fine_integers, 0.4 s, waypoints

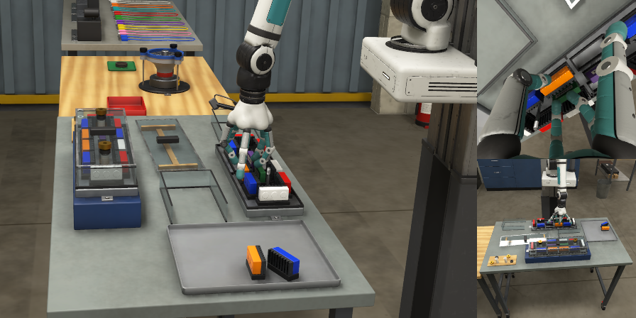R 461 59 928, 2 -7 -100, -100 -6 -1, 38, tips 0 -27 146, 102 -33 138, 15 21 147, -16 22 146, -103 -33 137. Base. Camera 696 1819 1583, -11 -93 -35, -99 10 5
46136,5936,92798,22574,-21311,917,3759,0,-2701,14630,10238,-3326,13811,1504,2084,14663,-1641,2229,14619,-10298,-3332,13716,0,0,0

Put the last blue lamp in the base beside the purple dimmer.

45613,13900,96166,17561,-25782,885,3924,0,-2777,14630,11352,-3733,12900,1577,2165,14667,-1668,2262,14631,-11156,-3581,13016,-8,5,2
